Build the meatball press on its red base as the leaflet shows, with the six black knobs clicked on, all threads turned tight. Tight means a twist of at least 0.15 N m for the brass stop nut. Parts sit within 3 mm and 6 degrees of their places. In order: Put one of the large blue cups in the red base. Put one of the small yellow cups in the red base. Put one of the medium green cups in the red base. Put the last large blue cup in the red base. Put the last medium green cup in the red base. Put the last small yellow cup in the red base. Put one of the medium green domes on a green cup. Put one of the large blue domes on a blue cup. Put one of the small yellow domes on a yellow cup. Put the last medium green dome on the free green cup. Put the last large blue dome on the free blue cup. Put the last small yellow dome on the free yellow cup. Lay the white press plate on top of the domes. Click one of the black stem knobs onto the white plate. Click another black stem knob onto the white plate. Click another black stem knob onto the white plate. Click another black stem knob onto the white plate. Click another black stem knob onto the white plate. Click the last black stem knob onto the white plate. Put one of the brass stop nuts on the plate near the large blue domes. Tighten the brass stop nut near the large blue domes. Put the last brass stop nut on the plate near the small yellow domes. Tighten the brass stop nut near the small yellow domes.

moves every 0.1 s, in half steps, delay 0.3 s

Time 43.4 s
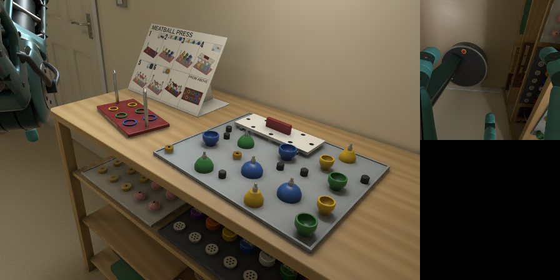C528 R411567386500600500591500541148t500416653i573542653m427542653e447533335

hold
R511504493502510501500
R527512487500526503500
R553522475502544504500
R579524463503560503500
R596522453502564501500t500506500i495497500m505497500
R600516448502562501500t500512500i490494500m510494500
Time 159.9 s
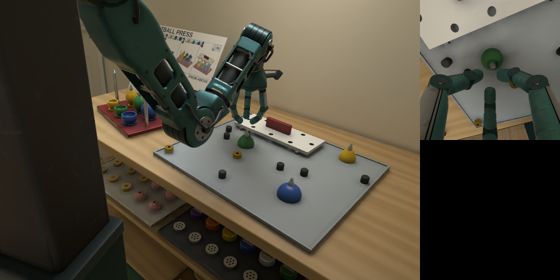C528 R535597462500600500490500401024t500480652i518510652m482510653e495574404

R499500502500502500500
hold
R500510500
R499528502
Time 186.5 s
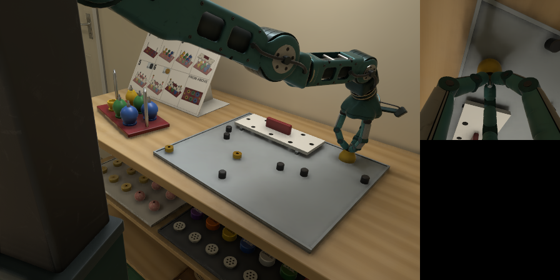C528 R606606445500600500419500442006t500488652i509505652m490506652e533537406

R481446507500492500500
R459448515500484500500t500510495i487492492m513492492
R431460525502472501500t500512494i485491490m515491491
R409472533502464501500t500513493i483490489m517490489
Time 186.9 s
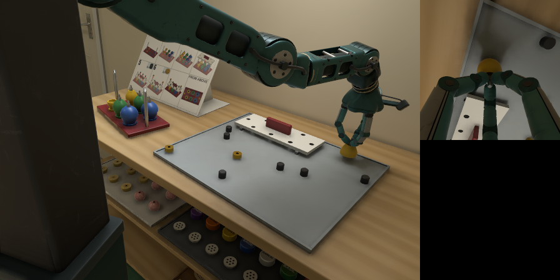C528 R604599445500600500420500440006t500488652i509505652m490506652e531541405

R397482538499462502500t500514493i482490488
R393484542499464502500m518490489
R393486542500466503500
R393486542500470503500
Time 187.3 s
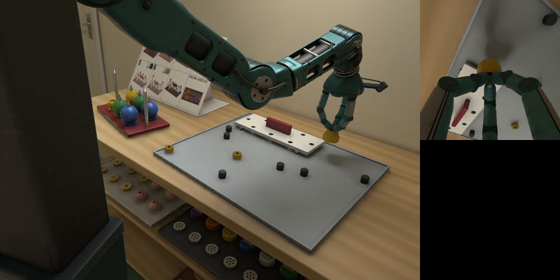C528 R587592451501600501436501423006t500489652i509505652m490506652e521554405

R394486544499472502500
R394484544499474502500
R393486545499476502500
R393486545499476502500
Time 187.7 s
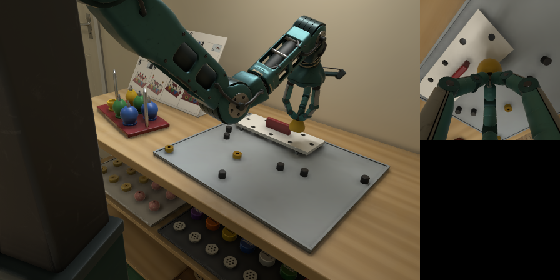C528 R565589460501600501455501411006t500489652i509505652m490506652e511562408

R393486545499476502500t500511494i485491490m515491491
R396486545500474503500t500513493i483490489m517490489
R396488545500474503500t500511494i485491490m515491491
R394488544500472500500t500510495i487492492m513492492
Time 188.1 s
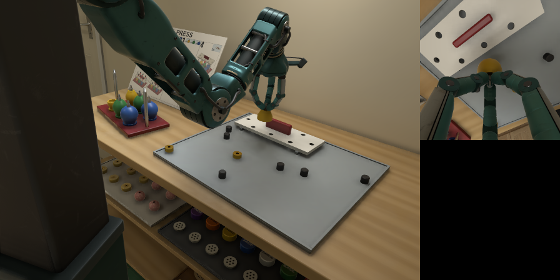C528 R542586469501600500471500404006t500489652i509505652m490506652e501566412

R394490544500472500500t500509495i487493492m512493493
R394490544499472502500
R394490544500472503500
R394490544502472501500
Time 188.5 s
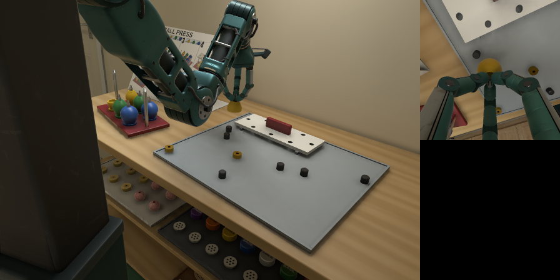C528 R520583479501600500491500400006t500489652i509505652m490506652e492567417

R395490542500474500500
R395490542500474500500
R394490544502474501500
R396488545502474501500
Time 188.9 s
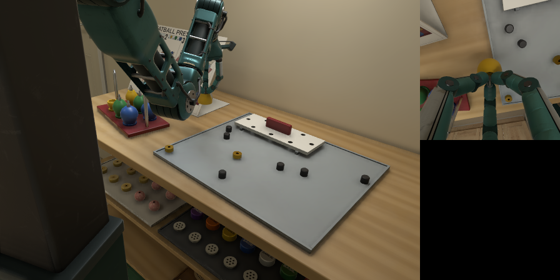C528 R498581488501600500511500401006t500488652i509505652m490506652e482566423

R396486545500474500500
R396486545500474500500t500510495m513492492
R396488545502474501500m512492493
R397490543502472501500m513492492
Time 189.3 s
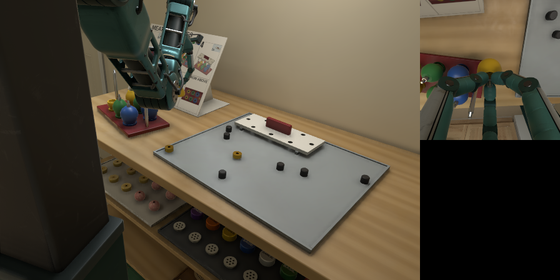C528 R475579497501600500530500405006t500488652i509505652m490506652e472563430

R395496542502472501500t500512494i485491490m515491491
R394504541502472501500t500513493i483490489m517490489
R395514539502474501500t500514493i482490488m517489489
R397522538500474500500
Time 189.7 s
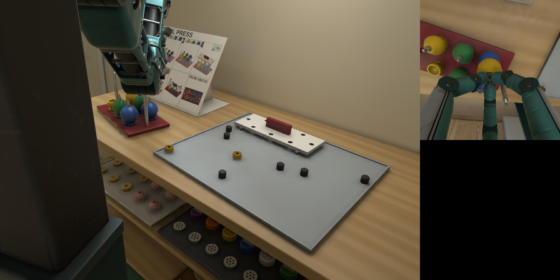C528 R453577506501600500548500412006t500489652i509505652m490506652e462556436

R399532535499474502500
R406538530500474503500
R431540522502480501500
R457536513502488501500
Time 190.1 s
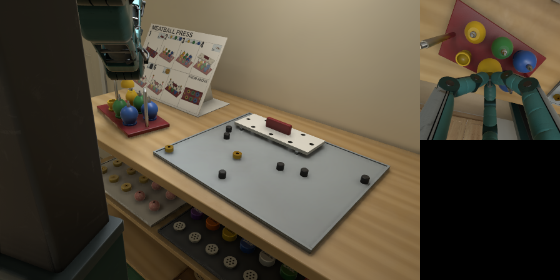C528 R431582514501600499564499423006t500489652i509505652m490506652e452549441

R484522507
R496508502
Rt500509495i487493492m512492493
R501500498502500501500
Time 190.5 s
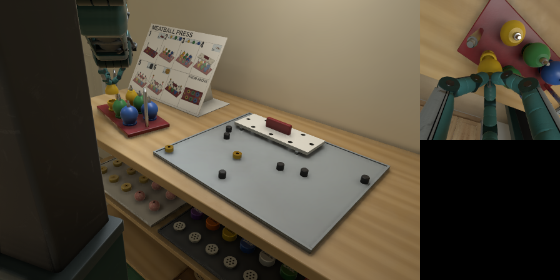C528 R420589518500600499572499430006t500489652i509505652m490506652e447544443

hold
R502500501
hold
hold
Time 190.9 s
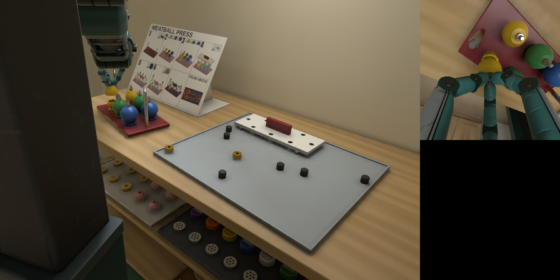C528 R420589517500600500572500430006t500488652i509505652m490506652e447545442

R500510500
R502520501500500503500
R503526500499500504500
R504522501
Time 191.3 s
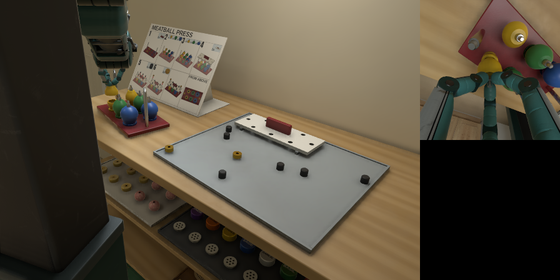C528 R420590518500600500572500430006t500488652i509505652m490506652e447545442

R502518501
R500514500
R500510500
R500510500
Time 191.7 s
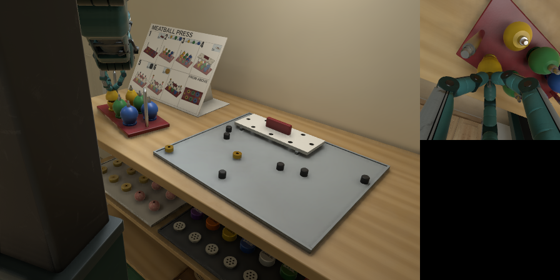C528 R421595518498600499572501430006t500488652i509505652m490506652e448546442

R500510500
R500510500
hold
hold
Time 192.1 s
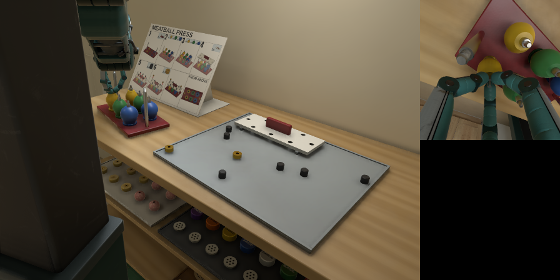C528 R421597518498600500572501430006t500488652i509505652m490506652e448546442

Rt500508496i490494494m510493494
Rt500503499i496498498m503498498
Rt500499500i501500500m499500500
Rt500499500i501501500m499501500
Rt500498500i502501500m499501500
Rt500498500i502501500m498501500
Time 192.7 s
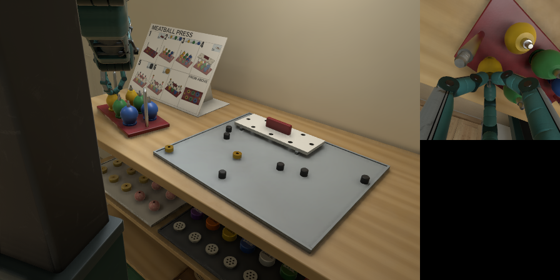C528 R421597518498600500572501430009t500487652i510506652m488507652e448546442

Rt500495500i505503500m496502500
Ri507504501
Ri507504501
Ri502501500
R500496500
R501476498
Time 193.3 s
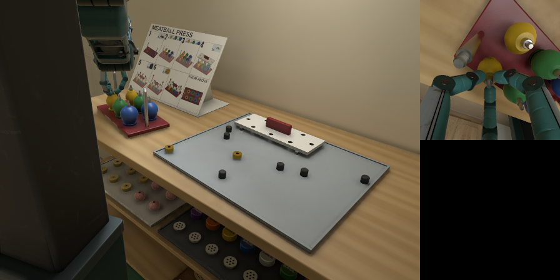C528 R421598518498600499572501430019t500482652i516509652m485509652e448546442

R504454498500498500500
R518446497500490500500
R539452494501480498500t500497500i502501500m497502500
R572466490503462497500t500491500i507504500m492504500
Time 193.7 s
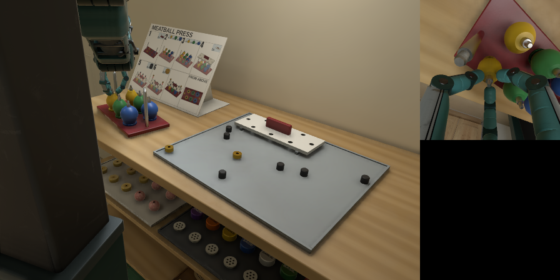C528 R421594518498600500572501430021t500481652i517510652m484509652e448546442

R597480488503448497500t500486500i512507500m488507500
R612494493501440496500
R616502500501438496500
R614514503504436495500
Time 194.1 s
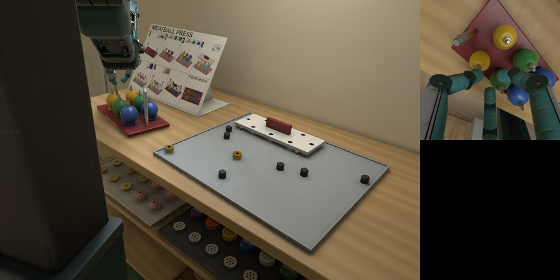C528 R431586516499600501584501446032t500475652i521512652m479512652e456546443

R611526503505438494500
R603540496509442492500
R597552488514444493500
R591566480516440493500
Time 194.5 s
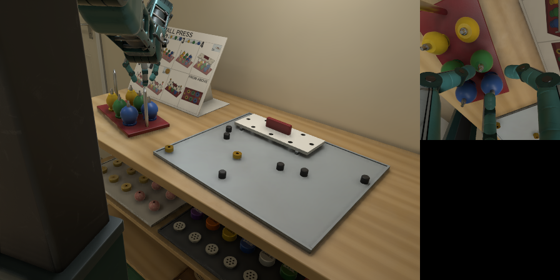C528 R456587516502600504599499489049t500467652i529517652m472516652e470539447

R586566476518438492500
R579560476518432492500
R569548481518428489500
R557534486518426489500
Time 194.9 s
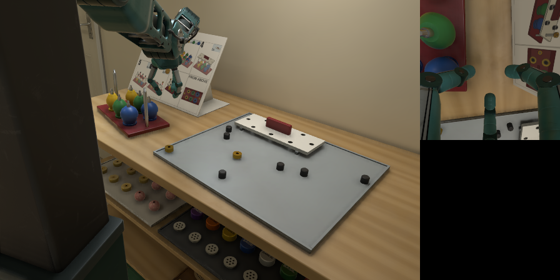C528 R476599514503599515595493531050t500467652i529517652m471517652e479541445

R549522489516428487500
R546510492515428489500
R545502494515426489500
R546496492516426490500
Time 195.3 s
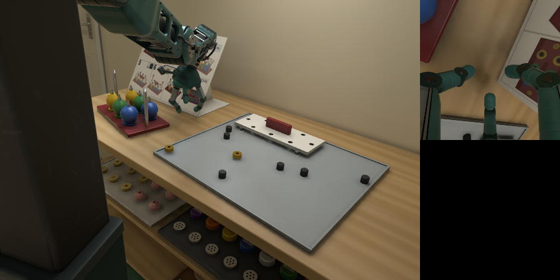C528 R490608510498596529567480572050t500467652i529517652m471517652e485541443

R546494489515426492500
R550488485512426492500
R557482483511424491500
R570476471506426490500
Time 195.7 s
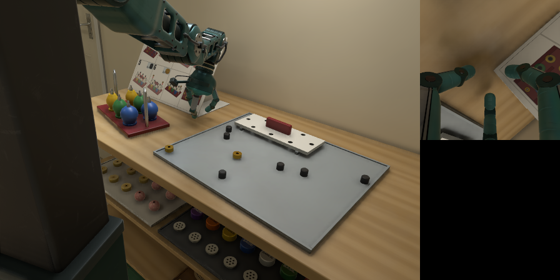C528 R499609509487592536520467592050t500467652i529517652m471517652e489541442

R579472457499430489500
R587470448495438485500
R589468445491446479500
R589470445488452477500
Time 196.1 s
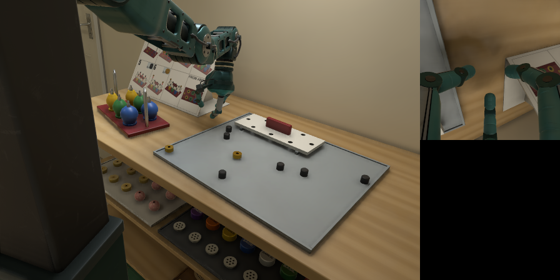C528 R513605503475592531468462587050t500467652i529517652m471517652e496540440

R591472446487456475500
R594476449487454475500
R597480451490452475500
R599486456491448477500
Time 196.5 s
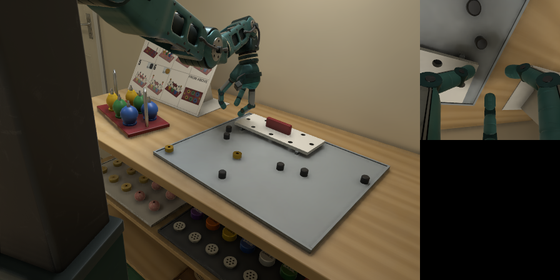C528 R532598491479597515432474569050t500467652i529517652m471517652e501541437

R595494460493450478500
R574504472494460482500
R548514484498472487500
R522512493498486493500
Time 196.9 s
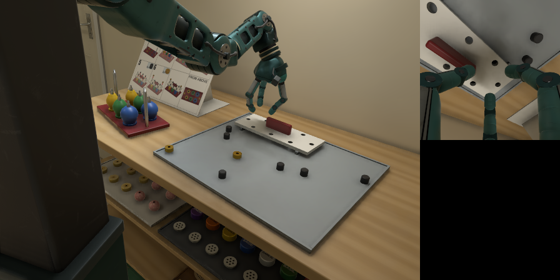C528 R553594481493600503409492541050t500467652i529517652m471517652e505544432

R506506500
hold
hold
hold
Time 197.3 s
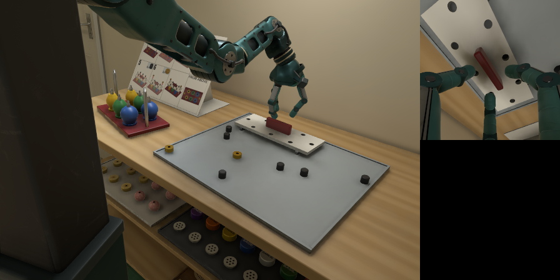C528 R562596477500600499403500525050t500467652i529517652m471517652e507546429

hold
R497514500
R496528502
R496536502
R497534503
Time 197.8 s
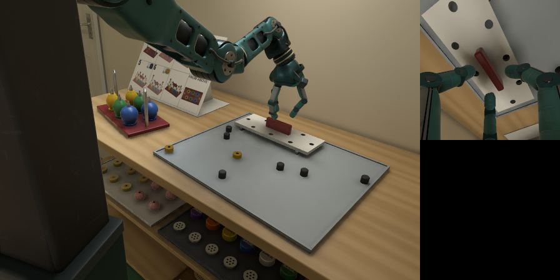C528 R562596478500600500403500525050t500467652i529517652m471517652e506546430

R499530502
R499524502
R500514500
hold
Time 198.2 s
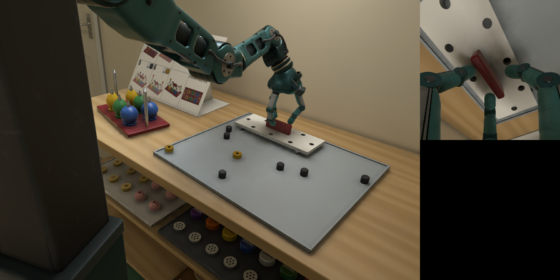C528 R561603478500600499403500526050t500467652i529517652m471517652e506547429

hold
Rt500503500i498499500m502499500
Rt500505500i496498500m504498500
Rt500505500
Rt500499500i496498500m504497500
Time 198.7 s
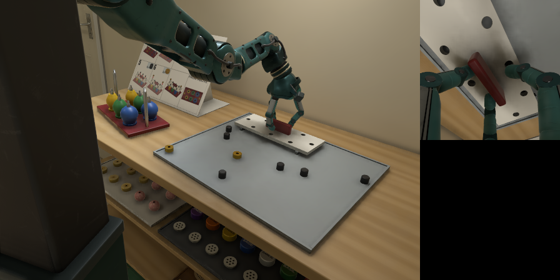C528 R561606478500600500403500526049t500467652i529517652m472516652e506547429

Ri496498500m504497500
Rm505497500
R498500499i496498501m505497500
Rm502499500
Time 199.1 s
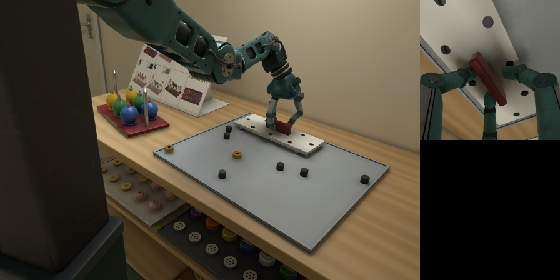C528 R562606478500600500403500526042t500469653i524514652m475514653e506547429

Ri496498500m500500499
Ri495497500
Ri495497500
Ri495497500
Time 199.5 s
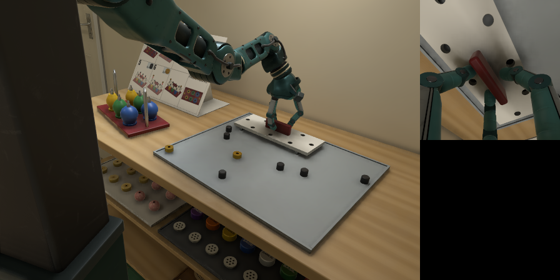C528 R561606478500600500403500526037t500468653i520512653m478513653e506547429

Ri495497499
Ri495497499
Ri495497500
Rt500504499i496498498m504498499
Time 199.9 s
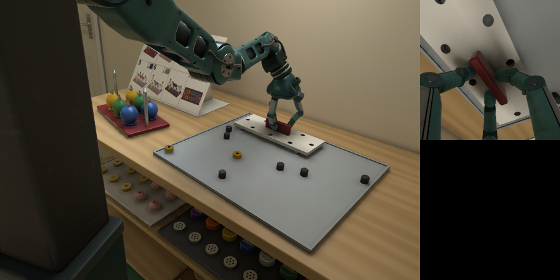C528 R561606478500600500403500526033t500468653i514508653m478513652e506547429

Rt500508497i491495494m509495496
Rt500512496i486492490m515491493
Ri486492491
hold
hold
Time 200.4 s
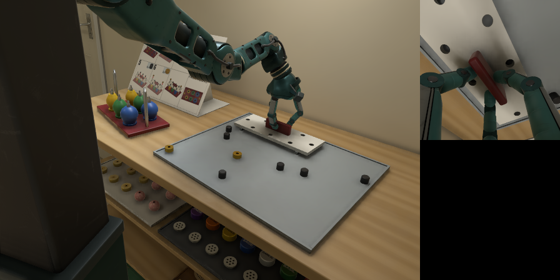C528 R561606478500600500403500526026t500473651i512507652m479512652e506547429

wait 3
R502496501
hold
R500496500
hold
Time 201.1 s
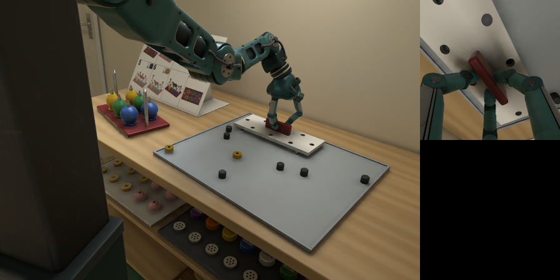C528 R561606478500600499403500526023t500476650i513507652m482510651e506547429

hold
R500472500
R499450502502504501500
R501440508508518507500
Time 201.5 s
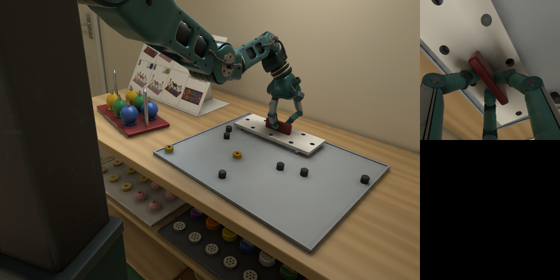C528 R562606478500600500403500526022t500476650i513507652m482510651e506547429

R500446513514536512500
R500456518515546513500
R500470518515548513500
R497478519516548512500
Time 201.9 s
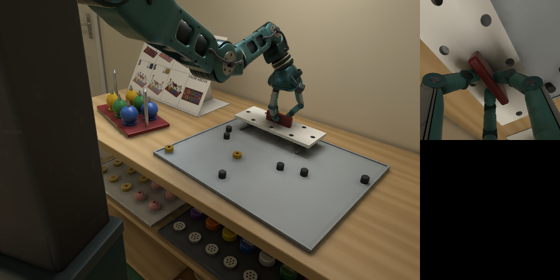C528 R561599479498600502405498531022t500477650i513507652m483510650e507545430

R497484519516550512500
R496486517515550510500
R496486517515550507500
R496490517515552507500
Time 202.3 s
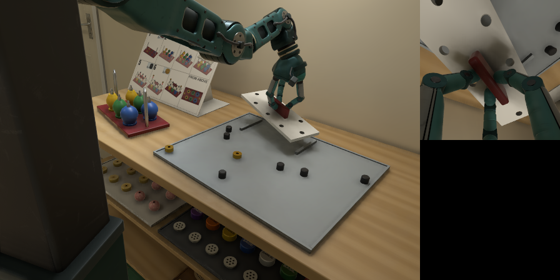C528 R561591484492598518424483563022t500477650i513507652m483510650e512534433

R493492518515552507500
R493492518513552506500
R493494518512550505500
R492494519512550505500
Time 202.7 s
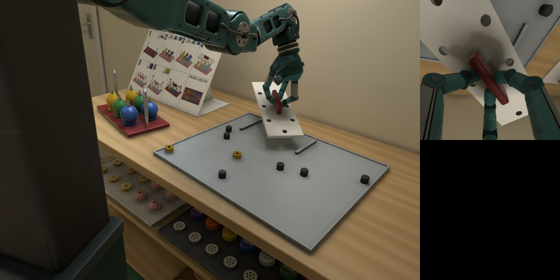C528 R560590488496595531454471584022t500477650i513507652m483510650e514531434

R490494518510552506500
R490496518510552506500
R490496518510552506500
R488496516509552508500
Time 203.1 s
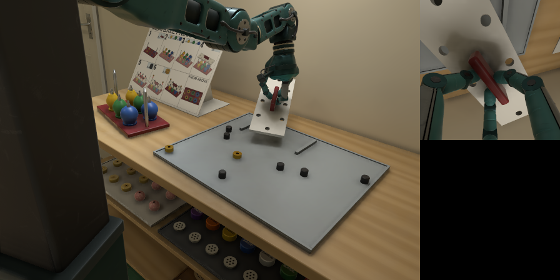C528 R559589493505592539489462592022t500477650i513507652m483510650e513530434

R490494518508552507500
R490492518508552507500
R488490516509552508500
R488488516509552508500
